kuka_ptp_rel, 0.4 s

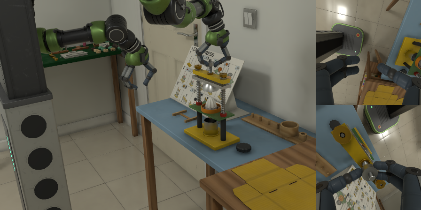R joints -35 42 47 -22 -77 -118, 598 137 309, -24 11 -97, -89 38 26, 21, tips 0 -20 128, 12 18 130, -12 19 130. L joints -27 -34 130 -24 -64 -141, 303 156 282, 0 0 -100, 99 13 0, 34, tips 0 27 130, 12 -25 131, -12 -25 131. Torso joints 837. Base. Camera -228 -1056 732, 41 83 -37, 88 -47 -7

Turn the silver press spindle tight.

R: PTP_REL {A1 0.03, A2 3.58, A3 -6.85, A4 2.51, A5 -16.86, A6 45.37}
R: GRIP(6.0)
L: PTP_REL {A1 0.20, A2 0.08, A3 -0.07, A4 0.15, A5 0.04, A6 -0.22}
L: GRIP(34.1)
